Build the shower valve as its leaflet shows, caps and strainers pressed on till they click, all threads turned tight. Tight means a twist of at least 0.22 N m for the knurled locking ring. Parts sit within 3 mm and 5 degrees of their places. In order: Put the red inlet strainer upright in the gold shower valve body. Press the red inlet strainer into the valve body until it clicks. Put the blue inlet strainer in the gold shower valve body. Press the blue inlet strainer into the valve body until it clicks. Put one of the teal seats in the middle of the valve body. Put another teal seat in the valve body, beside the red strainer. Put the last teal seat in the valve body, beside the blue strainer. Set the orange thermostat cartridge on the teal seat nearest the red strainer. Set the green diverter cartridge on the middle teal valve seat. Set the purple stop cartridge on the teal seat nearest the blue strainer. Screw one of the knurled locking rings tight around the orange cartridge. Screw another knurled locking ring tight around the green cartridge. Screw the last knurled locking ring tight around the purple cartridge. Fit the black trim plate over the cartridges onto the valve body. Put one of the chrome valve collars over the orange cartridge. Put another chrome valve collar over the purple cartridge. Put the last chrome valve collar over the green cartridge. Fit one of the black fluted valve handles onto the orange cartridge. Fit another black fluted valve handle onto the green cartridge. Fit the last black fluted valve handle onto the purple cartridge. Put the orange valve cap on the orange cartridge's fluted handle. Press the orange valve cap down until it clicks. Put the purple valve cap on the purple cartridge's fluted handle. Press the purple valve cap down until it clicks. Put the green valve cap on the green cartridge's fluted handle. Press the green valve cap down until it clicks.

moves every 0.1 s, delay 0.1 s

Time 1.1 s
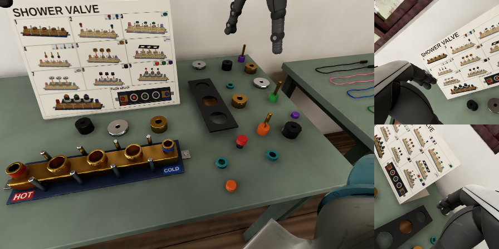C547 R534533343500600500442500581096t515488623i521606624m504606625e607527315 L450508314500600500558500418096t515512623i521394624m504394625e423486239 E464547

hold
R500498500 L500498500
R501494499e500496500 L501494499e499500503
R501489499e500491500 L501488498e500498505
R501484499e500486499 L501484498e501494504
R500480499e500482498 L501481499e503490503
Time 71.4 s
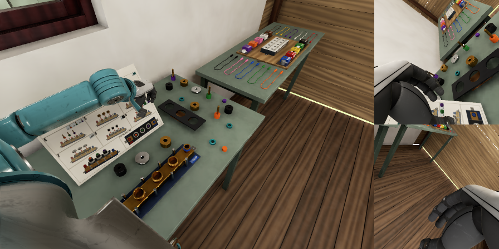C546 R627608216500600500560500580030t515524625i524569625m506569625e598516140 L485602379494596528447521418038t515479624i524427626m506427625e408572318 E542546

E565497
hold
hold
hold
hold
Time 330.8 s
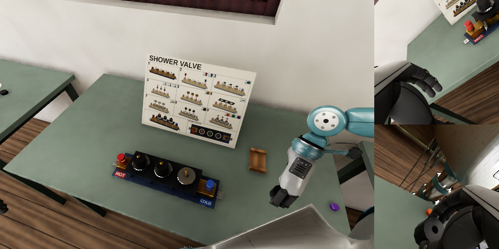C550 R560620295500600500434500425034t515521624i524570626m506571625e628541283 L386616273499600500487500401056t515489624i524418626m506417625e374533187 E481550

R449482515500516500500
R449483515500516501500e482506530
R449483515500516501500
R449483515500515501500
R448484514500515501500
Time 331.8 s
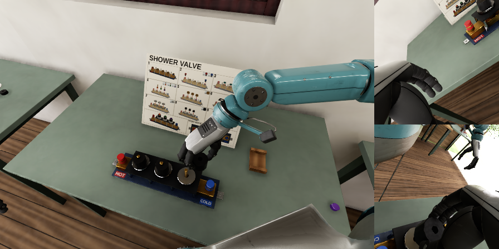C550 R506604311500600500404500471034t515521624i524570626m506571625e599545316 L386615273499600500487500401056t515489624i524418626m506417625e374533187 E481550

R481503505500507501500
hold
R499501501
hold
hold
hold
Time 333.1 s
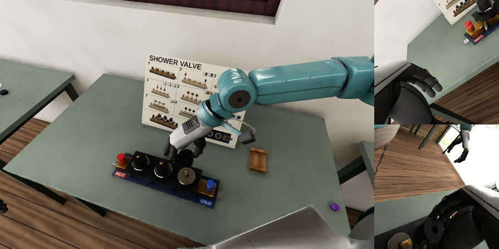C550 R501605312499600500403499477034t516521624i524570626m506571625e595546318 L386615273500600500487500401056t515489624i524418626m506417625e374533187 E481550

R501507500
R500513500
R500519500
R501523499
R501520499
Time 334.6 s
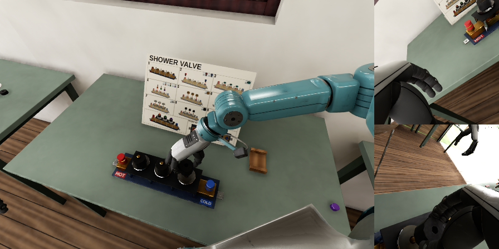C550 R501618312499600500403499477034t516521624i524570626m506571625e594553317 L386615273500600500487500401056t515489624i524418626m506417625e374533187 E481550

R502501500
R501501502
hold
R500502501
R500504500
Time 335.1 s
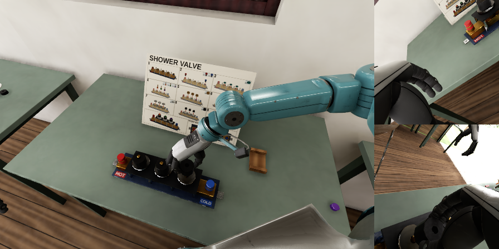C550 R502618312499600500403499477034t516521624i524571626m506571625e594553317 L386616273500600500487500401056t515489624i524418626m506417625e374533187 E481550

R500512500
R500521500
R500525500
R501520500
R501512500
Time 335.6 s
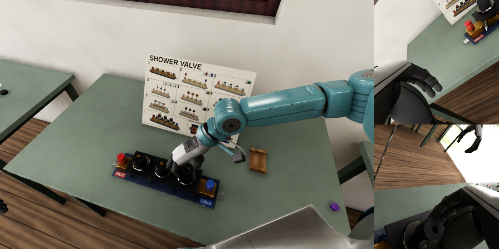C550 R502626312499600500403499477034t515522624i524571626m506571625e593557317 L386616273500600500487500401056t515489624i524418626m506417625e374533187 E481550

R501505500
hold
hold
Rt501512498i499492498m500495498
Rt500504500i500497500m500498500
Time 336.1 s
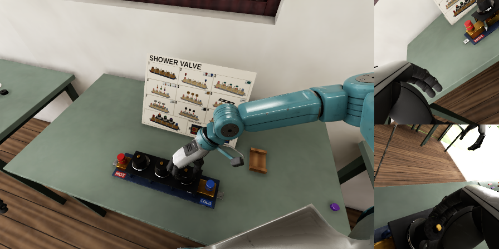C550 R502628312499600500403499477034t515522624i524571626m506571625e593558317 L386615273500600500487500401056t515489624i524418626m506417625e374533187 E481550

Rt500499500i500501500m500501500
Rt500499500i500501500m500501500
Rt500498500i499501500m500501500
Rt500497500i499502500m500502500
Rt500494500i499507500m500505500
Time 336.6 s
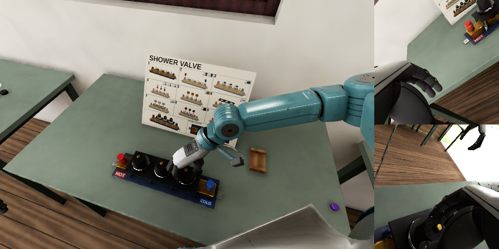C550 R502628312500600500403500477039t515519624i524574626m506574626e593558317 L386615273500600500487500401056t515489624i524418626m506417625e374533187 E481550

Ri500508499m500507500
Ri500505499m500504500
Ri500501499
Ri500499500
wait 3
R500498500
R500489500e500490503
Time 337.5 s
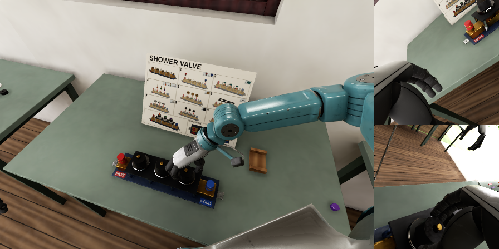C550 R502628312499600500403499477050t515514624i524580626m506580626e593557317 L386615273500600500487500401056t515489624i524418626m506417625e374533187 E481550

R501478500500499500500e502485503
R505468495500497500500e509484499
R512465487500494500500
R523477477500489500500
R532495468500484499500
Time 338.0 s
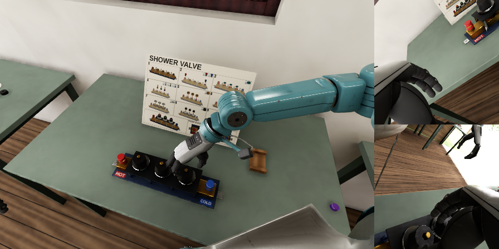C550 R506615309499600501404499471050t515514624i524580626m506580626e599550315 L386616274500600500487500401056t515489624i524418626m506417625e374533187 E481550

R535509465499482499500
R535517465499482500500
R534521466499483500500
R534523466500483499500
R533524467500483499500
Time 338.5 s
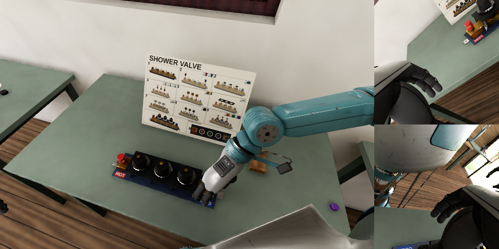C550 R522620292499600500417499445050t515514624i524580626m506580626e609551307 L386616274500600500487500401056t515489624i524418626m506417625e374533187 E481550

R532525468500484500500e512503487
R530526470500485500500
R527526473500486499500
R520523480500490499500
R512518488500494500500
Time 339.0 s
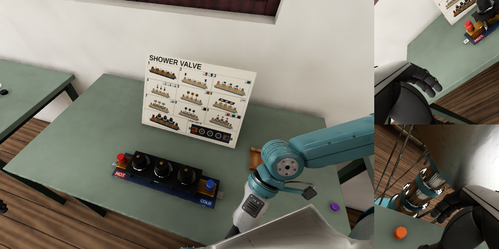C550 R539633275500600500436500423050t515514624i524580626m506580626e615553300 L386615273500600500487500401056t515489624i524418626m506417625e374533187 E481550

R506510495
R502504499
hold
hold
hold
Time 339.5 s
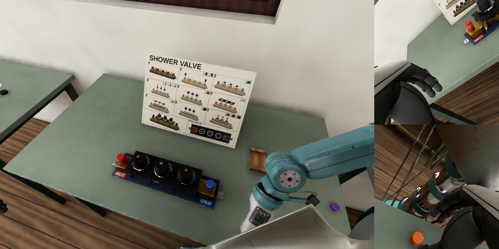C550 R542639272500600500440500420050t515514624i524580626m506580626e615555299 L386615273500600500487500401056t515489624i524418626m506417625e374533187 E481550

hold
R499500500
R499499500
R499499500
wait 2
R500507500t500505500i500495500m500495500
R500515500
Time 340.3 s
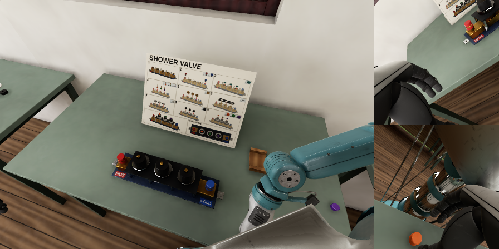C550 R542639272500600500440500420050t515514624i524580626m506580626e615556299 L386615273500600500487500401056t515489624i524418626m506417625e374533187 E481550

R501520500t500505500i500495500m500495500
R501521500t500504500i500495500m500495500
R501519500t499500500i500499500m500499500
R500515499t500504499i500497499m500497499
R500508500t500501500i500499500m500499500
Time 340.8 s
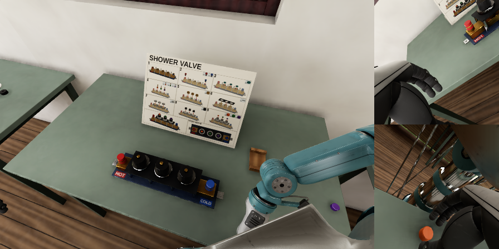C550 R542649272500600500440500420038t515520624i524573626m506573626e612561301 L386615273500600500487500401056t515489624i524418626m506417625e374533187 E481550

Rt500503500i500498500m500498500
Rt501508499i500495500m500496499
R500500500t500501500i500499500m501500500
Rt500500501i500498500m500498500
Rt499502501i500496500m500496501
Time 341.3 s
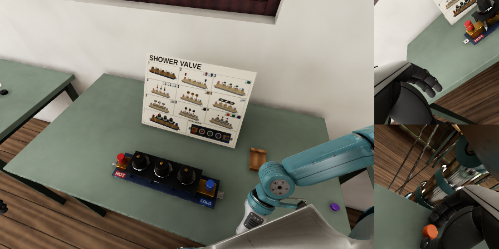C550 R542650272500600500440500420029t516525624i524569625m507570625e611561301 L386615273500600500487500401056t515489624i524418626m506417625e374533187 E481550

hold
Rt500505500i500495500m500495500
Rt500505500i500495500m500494500
Rt500505500i500495500m500494500
Rt500505500i500495500m500494500
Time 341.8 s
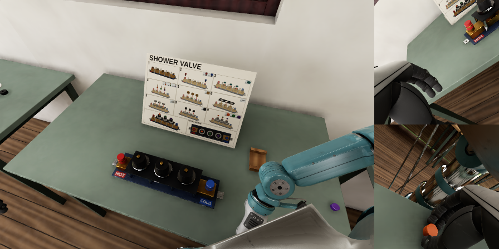C550 R542650272500600500440500420017t515530625i524562625m507562626e611561301 L386615273500600500487500401056t515489624i524418626m506417625e374533187 E481550

Rt500502499i500499500m500499499
Rt501507498i499498499m500497498
Rt501512496i499496498m500495497
R499499501t501514496i499494498m499494498
R496491503499501500500m499494498
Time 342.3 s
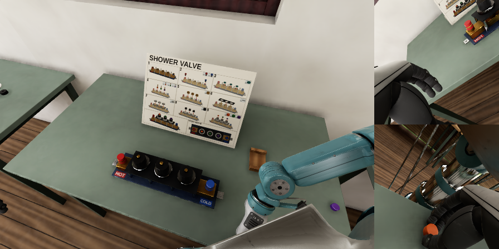C550 R542650272500600500440500420014t515532624i524561625m507561625e611561301 L386615273500600500487500401056t515489624i524418626m506417625e374533187 E481550

R490483506499503500500i499493498
R480477513500507499500m500494497
R470475519500511499500
R464475523500514500500e486495515
R462475525500515500500
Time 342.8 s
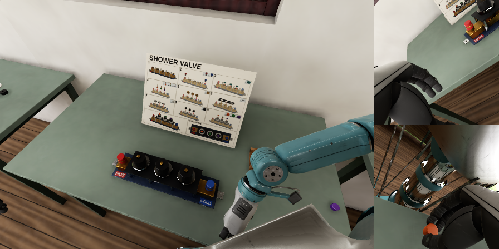C550 R530638280501600500429500430014t515532624i524561625m506560625e608558305 L386615273500600500487500401056t515489624i524418626m506417625e374533187 E481550

R461475525500515500500
R461477525500514500500
R461477526500514501500
R461477526500515501500
R461477525501515500500
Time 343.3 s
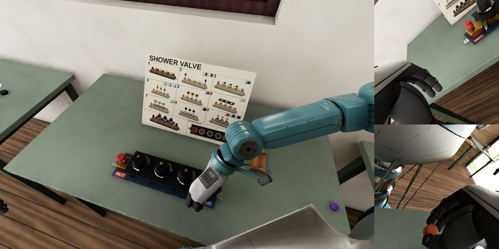C550 R509626294500600499413500451014t515532624i524561625m506560625e597558314 L386616273500600500487500401056t515489624i524418626m506417625e374533187 E481550

R461477525501515500500
R460478526500515500500e472494516
R460479527500515501500e470493515
R460480527500516501500
R460481526500516500500
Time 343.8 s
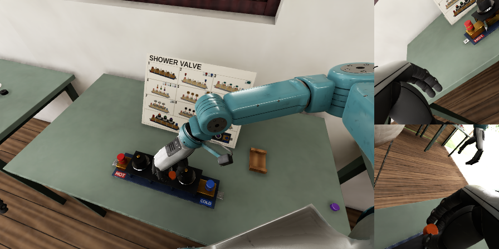C550 R488614308501600499402500478014t515532624i524561625m506560625e581555322 L386615273500600500487500401056t515489624i524418626m506417625e374533187 E481550

R459483527501516500500
R458487527501516500500
R459494526500515501500
R463501524500514501500
R476511516501510500500
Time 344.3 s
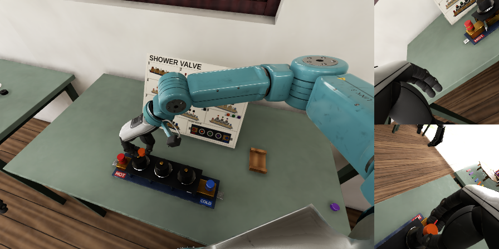C550 R468608320500600499400501504014t515532624i524561625m506560625e565554326 L386615273499600500487500401056t515489624i524418626m506417625e374533187 E481550

R488516509501505500500
R496512503
R499505500
hold
hold
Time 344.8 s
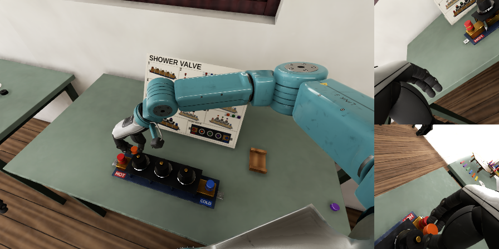C550 R462613324500600499401501511014t515532624i524561625m506560625e558557325 L386615273500600500487500401056t515489624i524418626m506417625e374533187 E481550

Rm500495499
hold
R501500500
hold
hold
hold
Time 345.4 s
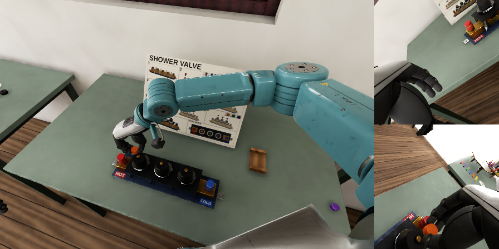C550 R463613324500600500401500511014t515532624i524561625m507561626e558557325 L386615273500600500487500401056t515489624i524418626m506417625e374533187 E481550

R501507501
R502513501
R502515501e501504499
R501514501
R501510500
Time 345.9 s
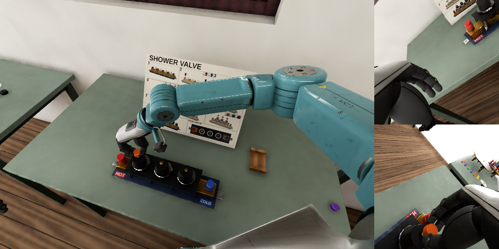C550 R463619324500600499401501511014t515532624i524561625m507561626e559559325 L386615273500600500487500401056t515489624i524418626m506417625e374533187 E481550

R501507499
R500504500
R499503501
hold
R499501501
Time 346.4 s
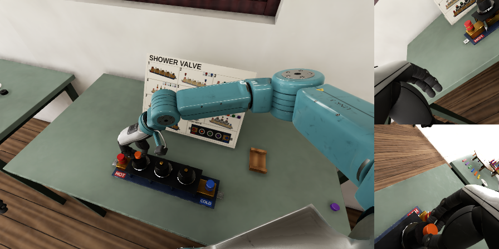C550 R463621324500600500401501511014t515532624i524561625m507561626e559561324 L386615273500600500487500401056t515489624i524418626m506417625e374533187 E481550

R499500500
R500500498
R501500498
R502501500
R502501501
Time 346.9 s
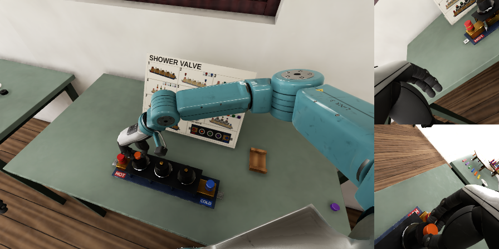C550 R463621324500600500401500511014t515532624i524561625m507561626e559561324 L386615273500600500487500401056t515489624i524418626m506417625e374533187 E481550

R501501502
R500502501
R500503500
R500504500
R500504500
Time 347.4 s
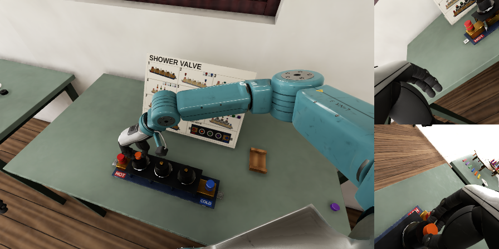C550 R463622324500600499401501511014t515532624i524561625m507561626e559561324 L386615273500600500487500401056t515489624i524418626m506417625e374533187 E481550

R500503500
R500501500
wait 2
Rt500506499i499496499m500497499
Rt500501500i500500501m500499500
Rt500499500i500501500m500501500
Rt500499500i500502500m500502500
Rt500498499i500502499m500502499
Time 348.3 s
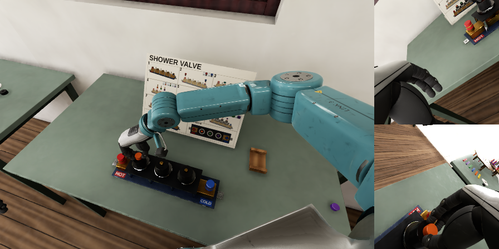C550 R463623324500600499401501511017t515530625i524562626m507562626e558562324 L386615273500600500487500401056t515489624i524418626m506417625e374533187 E481550

Rt500497500i500503500m500503500
Rt500496500i500504500m500505500
Rt500498500m500504500
hold
hold
